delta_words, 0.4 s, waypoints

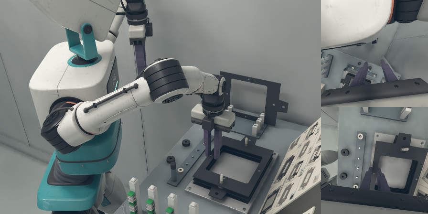R 121 794 951, 0 100 0, 85 0 -53, 19. L -98 559 1123, 0 100 0, 2 0 100, 48. Base. Camera 828, -3 53 84, 100 6 0

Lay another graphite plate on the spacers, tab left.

R right 0 tipaway 0 open 17 L right 0 B500500500
